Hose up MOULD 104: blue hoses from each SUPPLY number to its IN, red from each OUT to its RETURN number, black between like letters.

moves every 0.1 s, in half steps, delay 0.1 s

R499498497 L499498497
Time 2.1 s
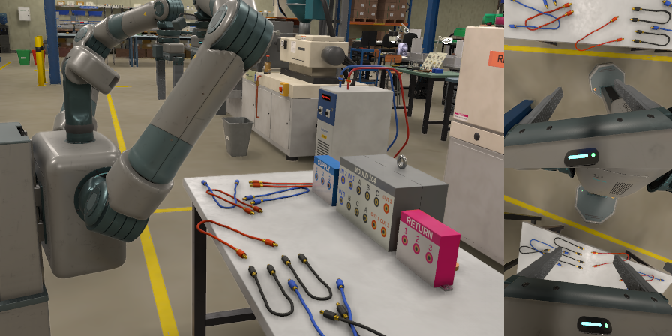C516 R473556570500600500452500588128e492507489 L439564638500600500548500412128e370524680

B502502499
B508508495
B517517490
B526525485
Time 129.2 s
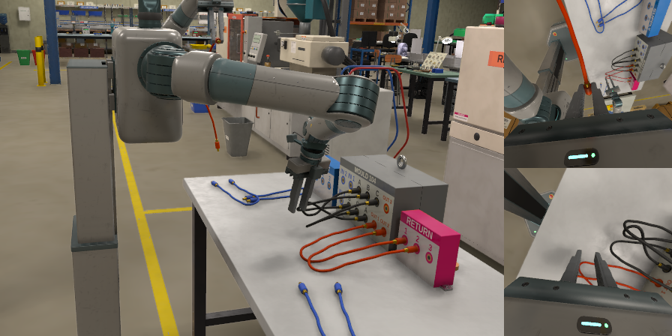C516 R538640617485597520582500558032e553541525 L471520719508586450599500516017e417527778

L530482342488518499500
L534494337484518499500e622492484
L536502337482518499500e619492477
L537512340482518499500e619500473
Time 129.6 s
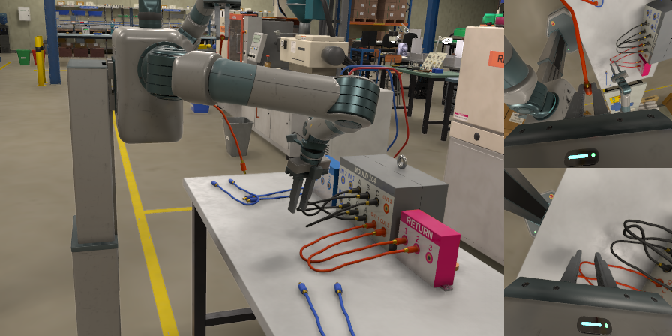C516 R537640617485597520582500558032e553541525 L476519692503582443600500505017e439524776

L536526344479518500500e613512469
L533550353479518500500
L530574369479520500500
L524602390479520500500
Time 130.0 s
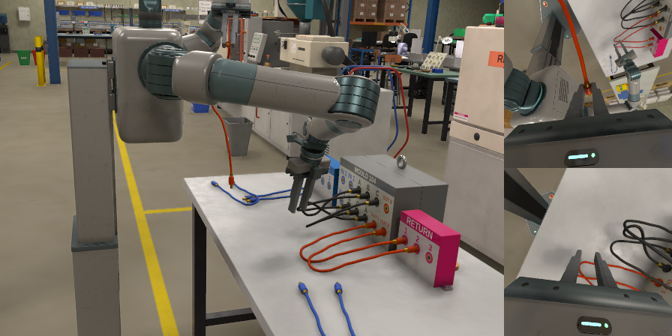C516 R538640617485597521582500558032e553541525 L482526667495576435600500493017e457528771

L520624412481518501500
L516640432481516501500
R498500501 L512650445483516501500
R492506514 L509650455487512502500e487622488
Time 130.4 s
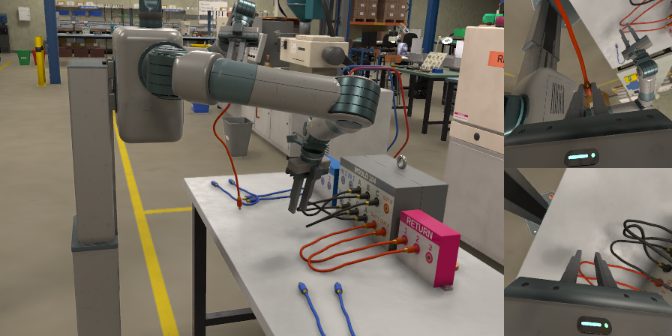C516 R538640617485597521582500558032e553541525 L486549654487568428598500482017e463547767

R486514533502500501500 L508644461491510502500e486606483
R478530567505500504500 L505622470496506501500
R470542593507500504500 L503600476
R465550611507500504500e513554604 L501568484
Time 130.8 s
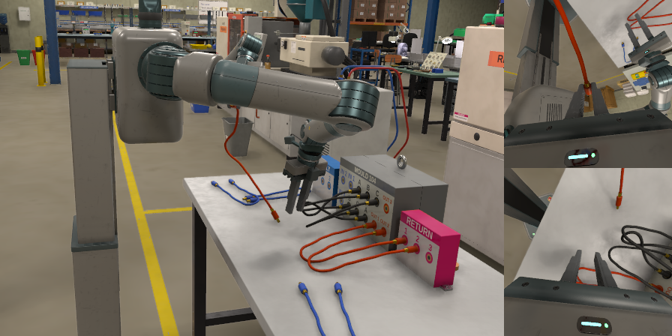C516 R535644626484596522582500558032e554546533 L487571648482564425597501477017e460564765

R464550615507500504500e509554605 L499544489501500498500
R470542595507500504500e503544588
R478528568e499536560
R485514535e497524530
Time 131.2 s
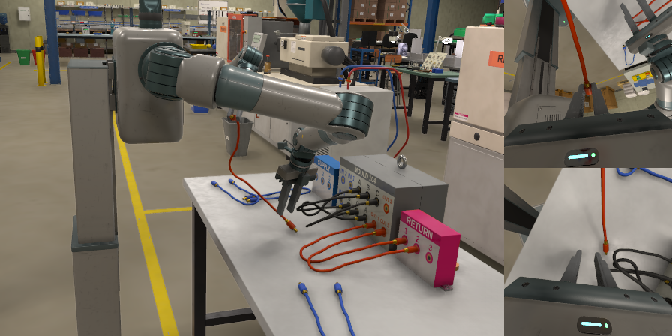C516 R529652645481595526582501558032e556554549 L487577648482564425597500477017e459567764

Re499512512 L499498496
hold
hold
hold
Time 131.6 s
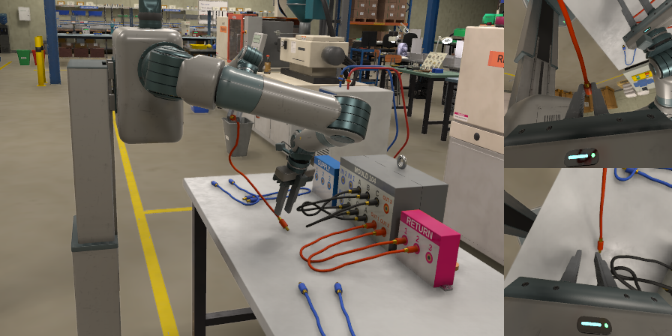C516 R529653645481595526582500558032e555556551 L487577647482564426597500477017e459567764

hold
hold
hold
R500498500
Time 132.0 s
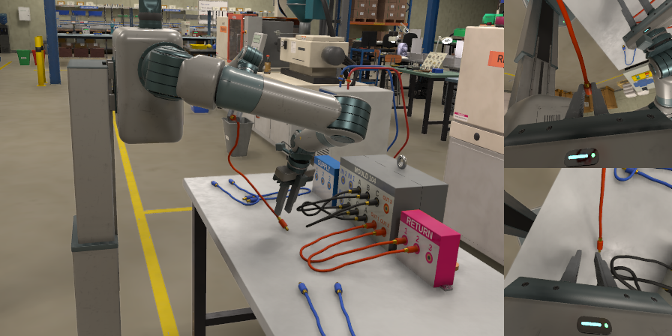C516 R529653646481595526582500558032e555556551 L487577647482564425597500477017e459567764

hold
hold
R499498498
hold
hold
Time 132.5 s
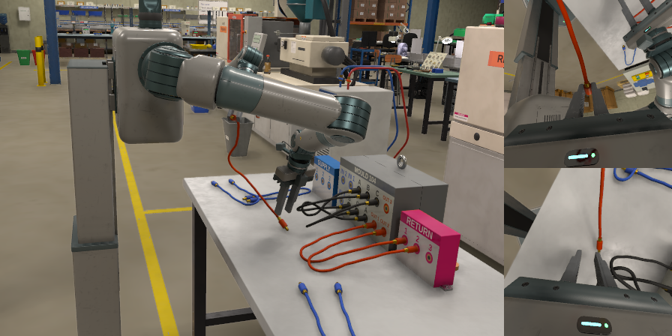C516 R529653646481595526582500558032e555556551 L487577647482564425597500477017e459567764

R502508513500492500500
R505520531500484500500
R509536553501472498500
R512546564499468498500
R504556556499472498500
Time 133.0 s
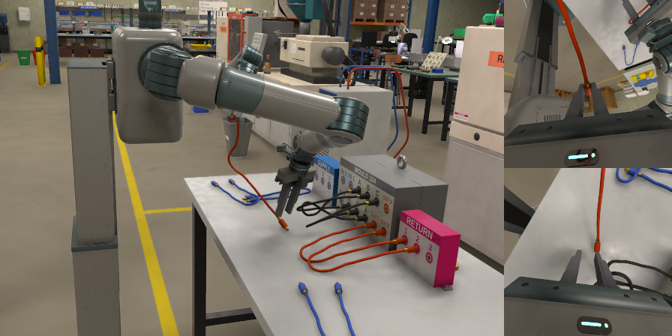C516 R531657652479595524575500566032e555559561 L487577647482564426597500477017e459567764

R497558539
R490552520501492498500
R489540507
R493522502
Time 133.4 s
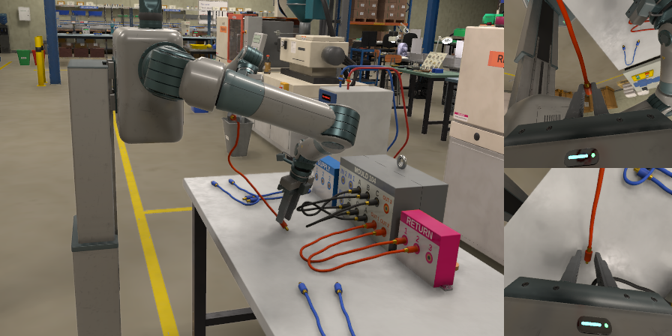C516 R530667659477595521568500574032e552566568 L487577648482564425597500477017e459567764

R496510499
hold
hold
hold
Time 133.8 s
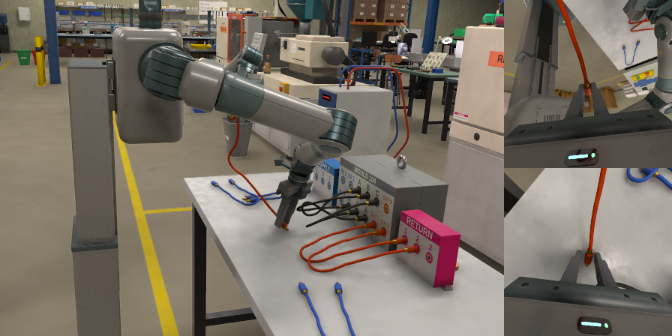C516 R530669659477595521568500574032e552567569 L487577647482564425597500477017e459567764

R499498498500500500468
hold
hold
hold
hold
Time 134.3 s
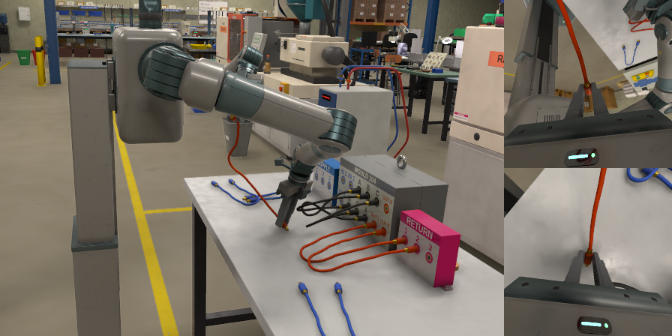C516 R530669659477595521568500574017e552567569 L487577647482564425597500477017e459567764

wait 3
R499484498 L503504497500496500500
R499466496e507476496 L509508497502492501500
R506436487499496498500e515450492 L513512498502490501500
R512410474495490494500 L516512496502488499500
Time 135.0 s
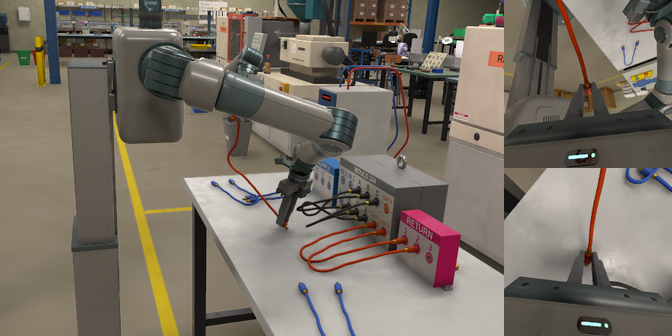C516 R530666659477595521568500574017e553563568 L488578647484564425598500480017e459568764

R525388457492480491500 L520516497505486497500
R535378439491474489500 L528522496509480498500
R545376426489470486500 L551540496521466498500
R552378415490470485500 L574560495532452499500
